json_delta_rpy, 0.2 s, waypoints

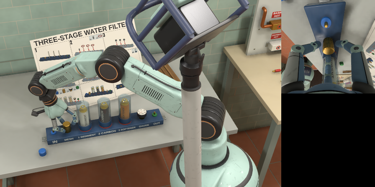R 559 112 68, -20 -20 -96, 22 -96 16, 45, tips 0 -30 146, 27 15 147, -26 15 147. Base. Camera -335 944 1266, 40 -64 -65, -85 -53 1

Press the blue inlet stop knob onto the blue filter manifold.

{"arm": {"position": {"x": 1.0, "y": 10.8, "z": 16.9}, "rotation": {"roll": 1.9, "pitch": -1.6, "yaw": 1.5}, "thumb": {"thumb_x": 0.0, "thumb_y": 0.3, "thumb_z": 0.0}, "index": {"index_x": -0.2, "index_y": 0.1, "index_z": -0.1}, "middle": {"middle_x": -0.1, "middle_y": -0.1, "middle_z": 0.1}}}
